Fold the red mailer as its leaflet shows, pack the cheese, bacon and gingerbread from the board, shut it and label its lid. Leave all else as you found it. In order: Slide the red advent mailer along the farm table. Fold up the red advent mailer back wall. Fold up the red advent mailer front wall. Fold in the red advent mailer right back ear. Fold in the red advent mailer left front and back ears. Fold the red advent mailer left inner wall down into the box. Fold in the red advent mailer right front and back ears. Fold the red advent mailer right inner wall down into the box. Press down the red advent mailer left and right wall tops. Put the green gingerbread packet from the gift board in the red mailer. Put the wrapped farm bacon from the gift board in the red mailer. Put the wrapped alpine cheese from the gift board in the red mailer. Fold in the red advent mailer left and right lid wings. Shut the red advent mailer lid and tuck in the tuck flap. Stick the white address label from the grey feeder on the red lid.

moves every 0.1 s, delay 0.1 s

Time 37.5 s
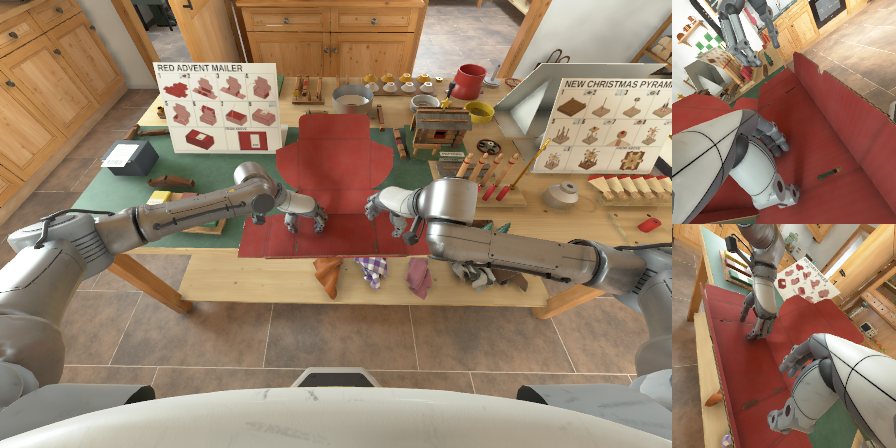C554 R534631347500600509439493579060t512513634i524589636m506589635r488589631e628590286 L480657360500600501401500486051t513485634i524417635m506418635r489416631e388590305 E500554

R531500529495515509500e512489491
R529503530496516509500
R526508531497516509500
R525511532497517508500
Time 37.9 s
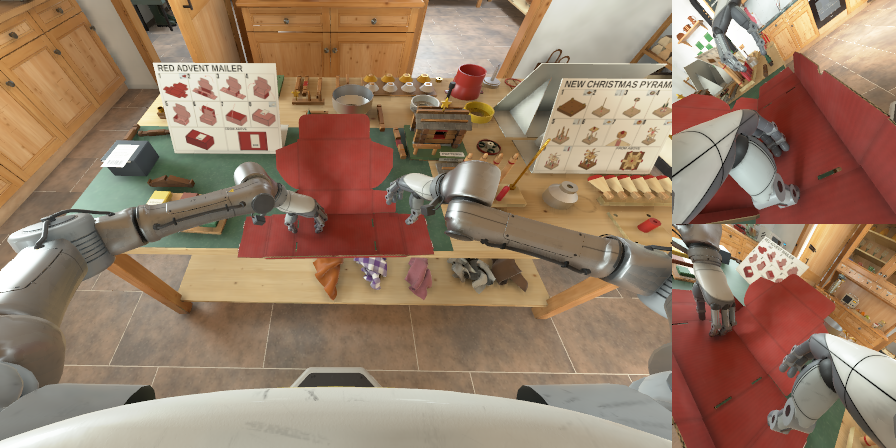C554 R544632357489599503456493589060t512513634i524589636m506589635r488589631e634586282 L480658360500600501401500486051t513485634i524418635m506418635r489416631e388590304 E500554

R525513531497517508500
R521516531498516507500
R517521531499515506500
R508528530500513505500
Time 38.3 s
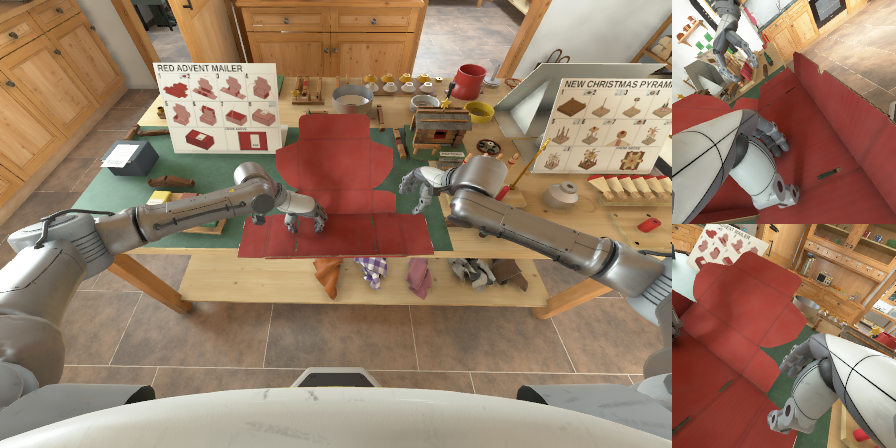C554 R555638372476597502482493598060t512513634i524589636m506589635r488589631e632590280 L479658360500600501401500486051t513485634i524418635m506418635r489416631e388590304 E500554

R500535528500511503500
R487534516500507503500
R477527501501503504500
R478513483501499504500
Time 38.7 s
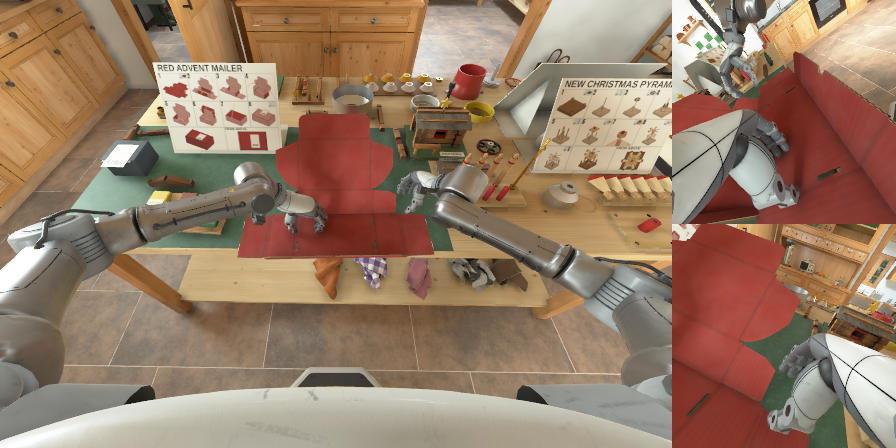C554 R554651381470595504495494600060t512513634i524589636m506589635r488589631e624600281 L480658360500600500401500486051t513485634i524418635m506418635r489416631e388590304 E500554

R486501468500495504500e510503483
R492493463497491504500
R490492466495486504500i501498500
R479490475495485501500
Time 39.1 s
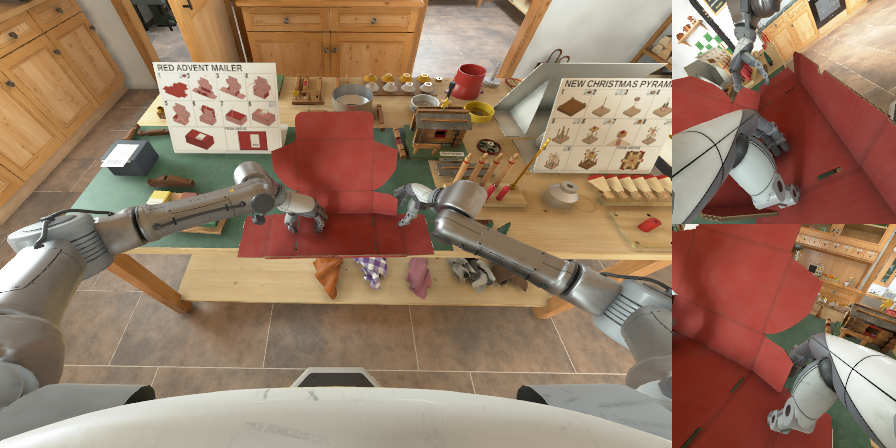C554 R548651368464593500487495599060t512513634i524590636m506589635r488589631e625602276 L479657360500600501401500486051t513485634i524418635m506418635r489416631e388590305 E500554

R467488484496486498500i501498499
R459491497498485497500
R459498508499484498500t500499500r500501500
R481503507499491504500t499496500i501505500m500504500r500504500
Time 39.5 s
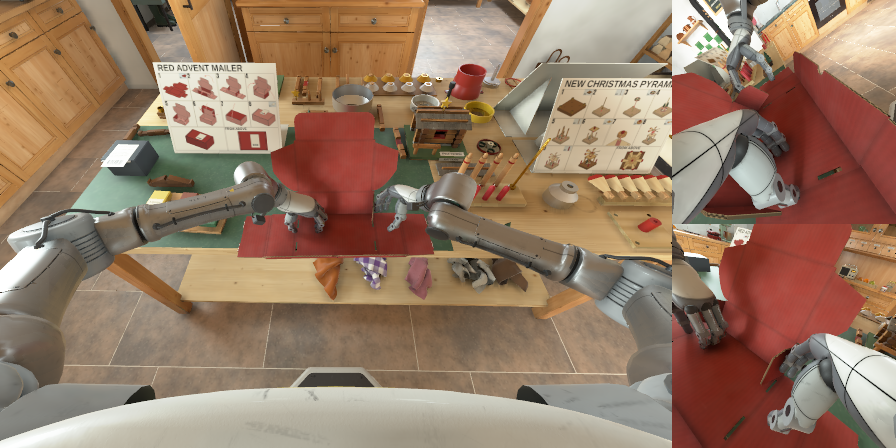C554 R537648363467594490469499595059t512513634i525588635m506589635r488589631e626597283 L480657360500600501401500486051t513485634i524418635m506418635r489416631e388590305 E500554

R513505497499503511500t499492500i501510500m500508500r500508500
R535506489500510515500t498490500i500514500m500511500r500510500
R540506487500512516500t498489500i500515500m500511500r500511500
R530506493499513515500t498489500i499513500m500511500r500511500
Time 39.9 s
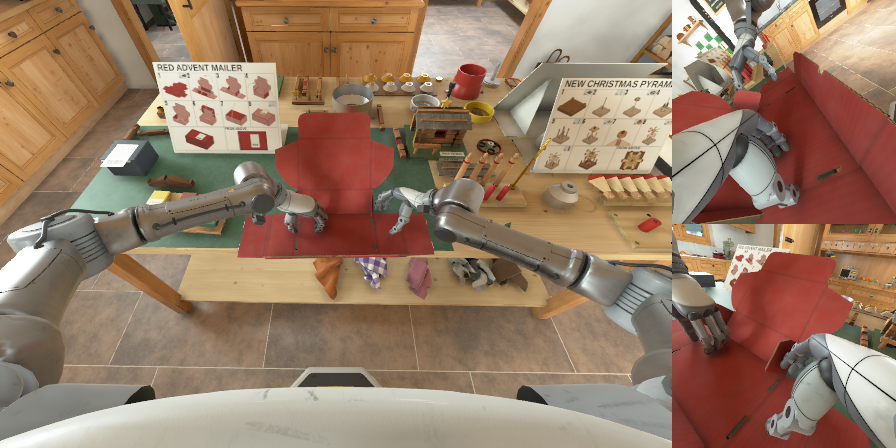C554 R540649362453588490470495595078t511504634i525599635m506598635r488598632e628597279 L479657360500600501401500486051t513485634i524418635m506418635r489416631e388590304 E500554

R516505500497514515500t499491499m500509500r500509500
R503504507497514514500
R497504511497513514500
R494503513496513514500t500499500i500499500
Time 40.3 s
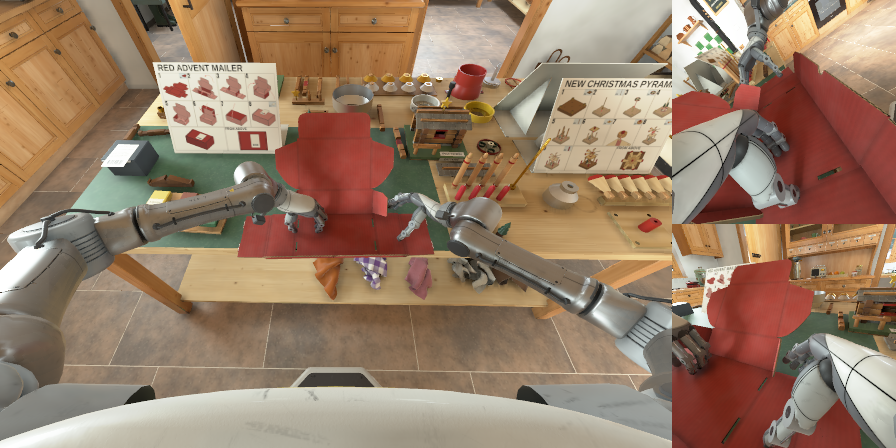C554 R545651363435576498490494599098t509494633i525609635m506608635r488609632e630603266 L480657360500600501401500486051t513485634i524418635m506418635r489416631e388590305 E500554

R493503513496514514500
R492503513497514513500
R492504513497514513500
R486505516498511510500
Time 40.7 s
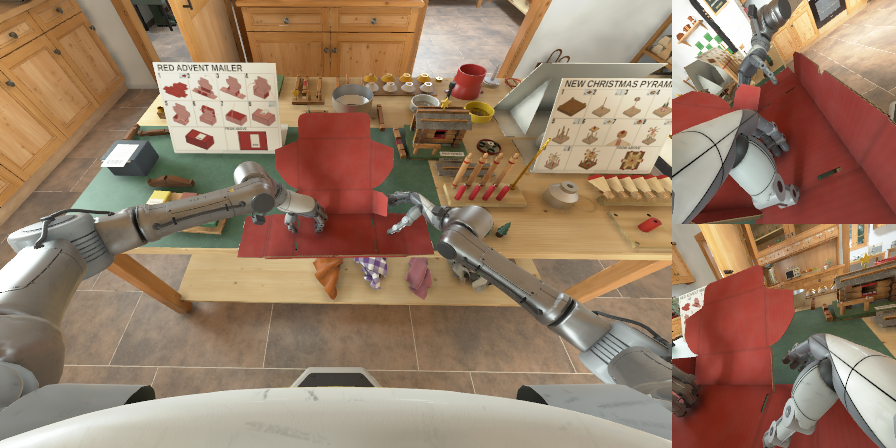C554 R542651369421561508510499599099t509493633i525608635m506609635r488609632e621614262 L480657360500600501401500486051t513485634i524418635m506418635r489416631e388590305 E500554

R478508520499507506500
R472506513502503503500
R471502498506501501500
R479499483512501499500
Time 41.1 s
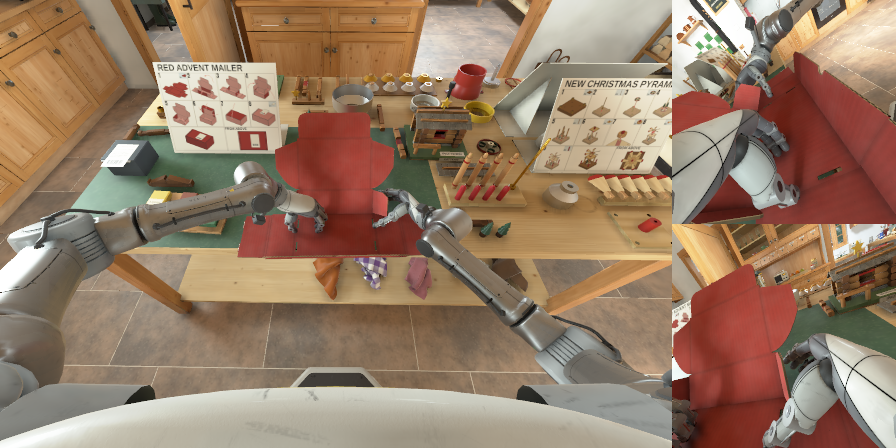C554 R532653375417554515518500598099t509494634i525608635m506609635r488609632e608623262 L480657360500600500401500486051t513485634i524418635m506418635r489416631e388590304 E500554

R490500474516501499500 L498513497t501492499m500501500
R496503478518500500500i501498501 L497499490t500494499i500501500m500499500r500499500
R498508487519499501500 L497480481t500498500i500498500m500497500r500497500
R499506494514499502500i501497501 L496460478t499505501i501494501m500494501r500496500
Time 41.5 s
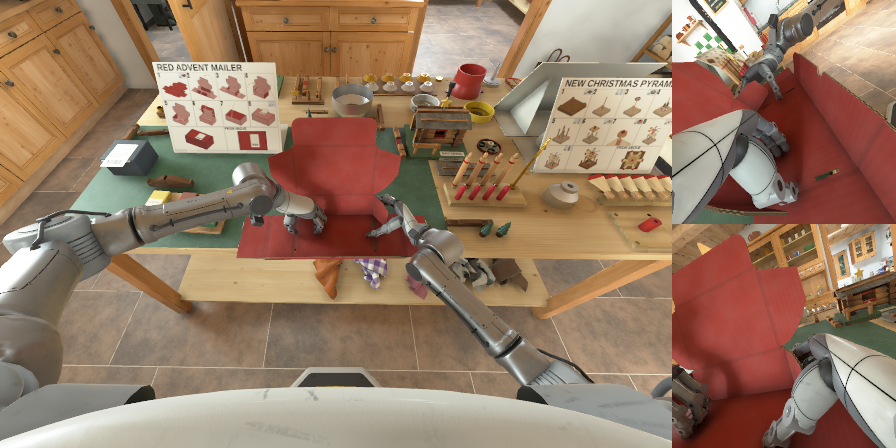C554 R529653368418551526519481596100t509494633i524610634m506609635r488609632e599631249 L479657358500600500401500486046t514481633i524419635m506418635r489416631e387590304 E500554

Ri501497501 L494451477t499507501i501493501r500496500
R499509499 L493458480499497499500
Ri501498501 L492470486499492498500i500498500
Rt500497500 L492482490499487497500m500499500
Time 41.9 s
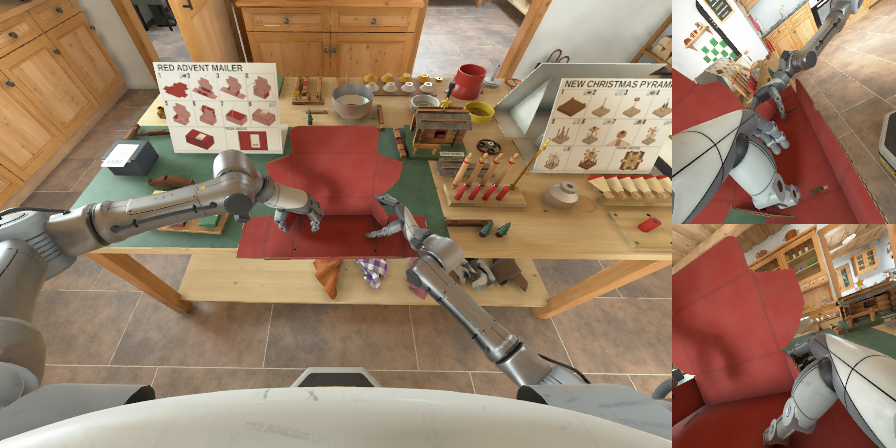C554 R529653367416546530519472594097t510496634i525609635m506609635r488609632e599632247 L477638349502600501402502483058t513486634i525412636m506412636r489411631e378583300 E500554

Rt499496499 L491492493498484496500
Ri500497501 L491497494498482496500
L491499495499482496500
Rt499495499 L491499495500482497500
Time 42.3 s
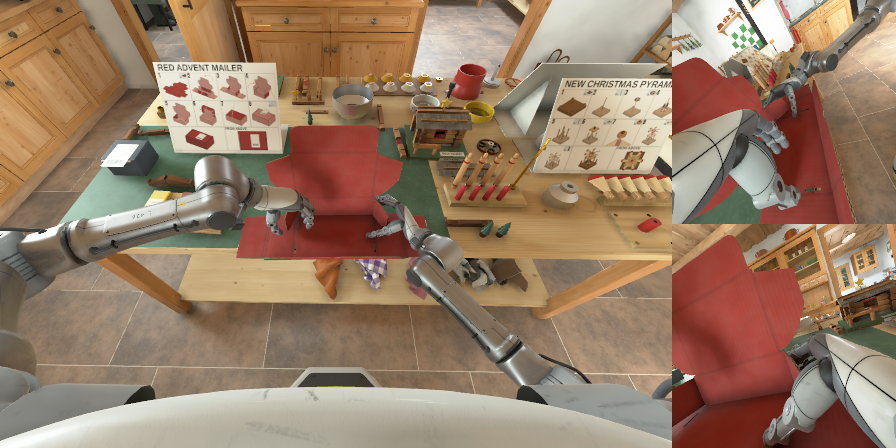C554 R529653367416546530519473594097t510496634i525609636m506609635r488609632e600631247 L474635346507600500407506463059t512487634i525411636m506411636r489411631e373585292 E500554

L491500494500481497500
Rt499495499 L492499494499481496500
Rt499494498 L492499495499481496500
L491499495500482497500
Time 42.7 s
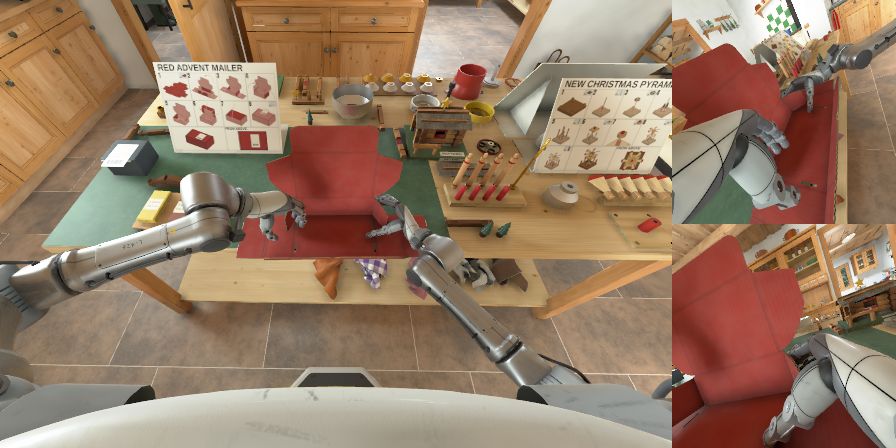C554 R529653367416546530519473594097t510496635i525609636m506609635r488609632e600632247 L470634344513599501423511437059t512487634i525411636m506411636r489411631e370593282 E500554

L492500494500482497500
Rt499493498i500498500 L495500495500487498500
hold
L500500500500499500500
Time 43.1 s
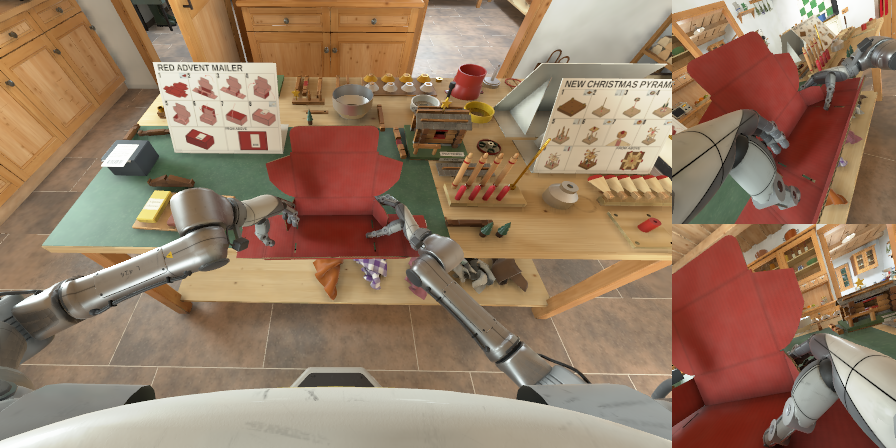C554 R529653367416546530519473594097t510495634i525608636m506609635r488609632e600632248 L467634342516599504439513422059t512487634i525411636m506411636r489411631e371601272 E500554

hold
Rt499492498i500499500
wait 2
L500501501
Rt499491497
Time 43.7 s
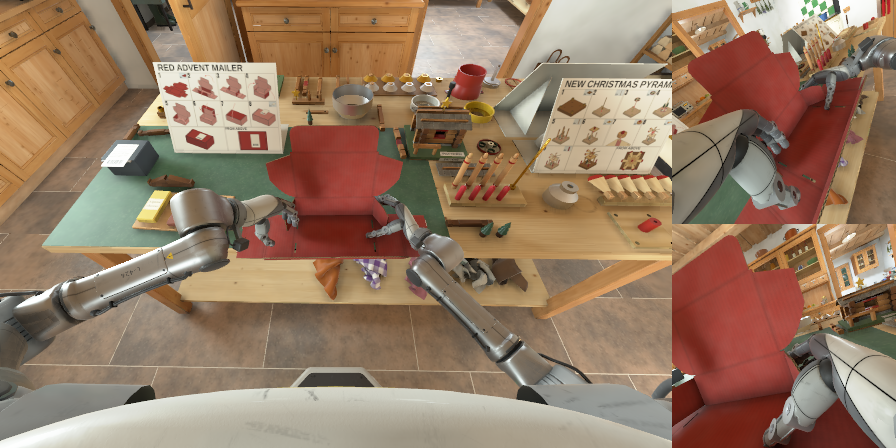C554 R529653367416546530519473594097t509495634i525607635m506609635r488609632e600631248 L467634342516599504439513422059t512487634i525411636m506411636r489411631e371601272 E500554

Ri499500500
Ri500501500
Rt499491497
L500500499
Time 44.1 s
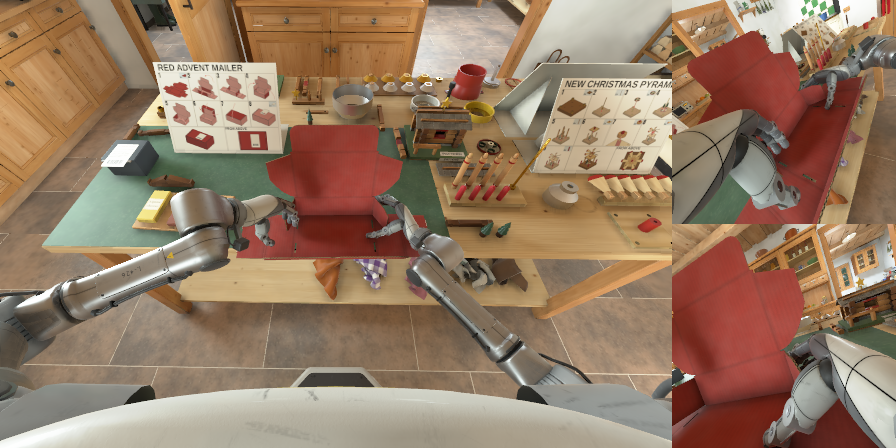C554 R529653367416546530519473594098t509495633i524609635m506609635r488609632e600631248 L467634342516599504439513422059t512487634i525411636m506411636r489411631e371601272 E500554

Rt499490498 L497500498500494499500
L494499496500487497500
L492499494499482496500
Ri501499501 L491499494499481497500
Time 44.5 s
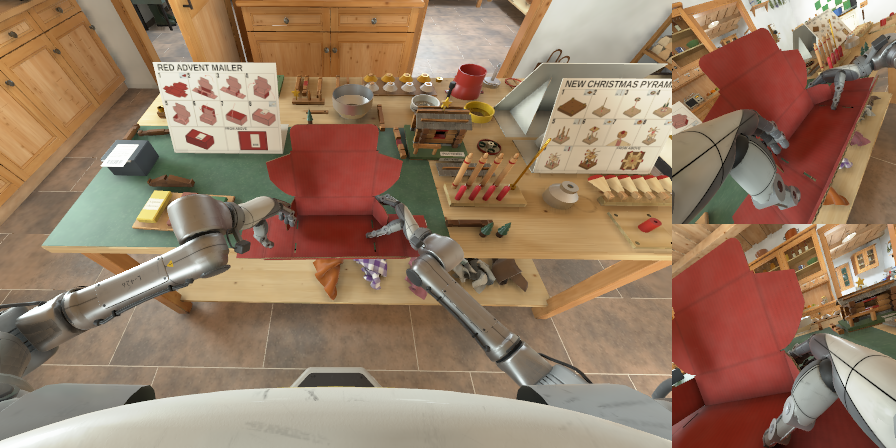C554 R529652367416546530519473594098t509495634i524609635m506609635r488609632e600631248 L465634341518598506450514415059t512487634i525411636m506411636r489411631e372604268 E500554

L492499494499481497500
Rt499489496i501498501 L492499494500481497500
L492499494500481497500
Ri500496500 L492499494500482497500
